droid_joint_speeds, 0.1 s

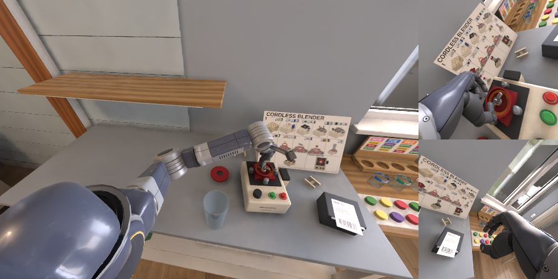R joints 67 64 -44 121 49 -93 27, 478 -320 338, 34 -2 -94, 94 -8 34, 26, tips 15 26 125, 24 68 126, 6 67 125, -10 40 66, -21 39 60. L joints 20 66 -66 79 40 -76 35, 608 45 165, 1 0 -100, -97 25 -1, 15, tips 17 -25 106, 17 -68 108, 6 -43 74, -10 -41 64, -22 -39 58. Torso joints 603. Base. Head 30 39. Camera 108 41 655, 67 38 -64, 50 -87 0

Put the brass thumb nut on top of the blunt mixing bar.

[0.00, 0.00, 0.00, 0.01, 0.00, -0.01, 0.01, 0.72, 0.000, 0.000, 0.000, 0.000, 0.000, 0.000, 0.000, 0.000, 0.000, 0.000, 0.000, 0.000, 0.000, 0.000, 0.000, 0.18, -0.03, 0.01, 0.24, -0.03, -0.09, 0.03, 0.84, 0.000, 0.000, 0.000, 0.000, 0.000, 0.000, 0.000, 0.000, 0.000, 0.000, 0.000, 0.000, 0.000, 0.000, 0.000, 0.000, 0.000, 0.000, 0.00, 0.00, 0.00]
